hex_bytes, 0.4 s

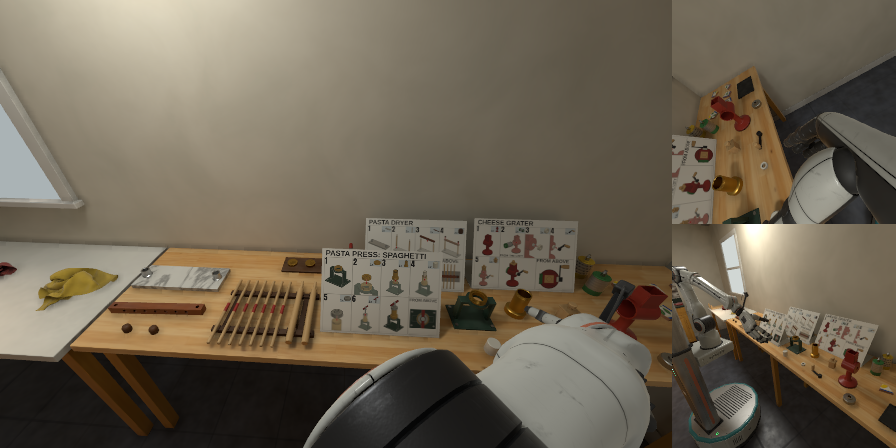R 529 525 360, 19 56 81, 78 41 -47, 136, tips 21 -15 175, 30 148 177, 6 149 178, -18 150 173, -40 147 146. Base. Camera 813, 0 53 85, 100 0 0

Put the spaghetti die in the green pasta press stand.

7FD80680180080080023B8008008007B080080080D4D56F380D50D78D81A673873800800800
